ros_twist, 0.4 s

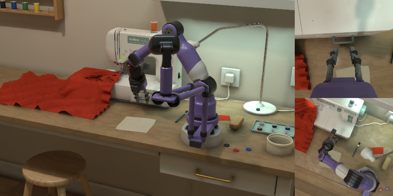R 308 -160 53, 0 -44 -90, -100 0 0, 32. Camera -388 1473 777, 35 -86 -37, -92 -38 0

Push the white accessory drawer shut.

twist: {linear: {x: 0.000, y: 0.076, z: 0.146}, angular: {x: -0.01, y: -0.01, z: 0.00}}
gripper: {position: 0.082}
